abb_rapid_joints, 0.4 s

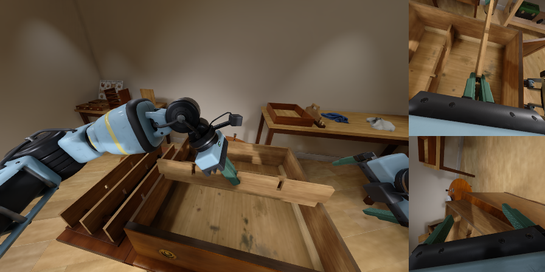R joints 92 63 -46 131 -121 92 120, 509 -299 1071, 67 -1 -74, -67 -45 -60, 110. L joints 116 32 -74 106 -75 69 -16, 464 -2 1077, -1 -61 -79, -100 1 0, 9. Torso joints 417. Base. Head 13 30. Camera 197 20 1350, 85 19 -50, 22 -98 0
T_ROB_R: MoveAbsJ [91.5,63.2,-46.4,130.9,-121.1,92.4,119.8], vmax, fine, tool0;
T_ROB_R: g_MoveTo 110.0;
T_ROB_L: MoveAbsJ [115.7,31.6,-74.1,105.9,-75.3,69.3,-16.0], vmax, fine, tool0;
T_ROB_L: g_MoveTo 8.8;
Set_torso [417.5];
Set_base [0.0,0.0,0.0];
Set_head [12.5,29.8];

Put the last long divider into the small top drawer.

T_ROB_L: MoveAbsJ [114.0,32.2,-74.6,106.9,-76.7,67.8,-16.3], vmax, fine, tool0;
T_ROB_L: g_MoveTo 0.0;
Set_base [-0.1,0.0,0.0];
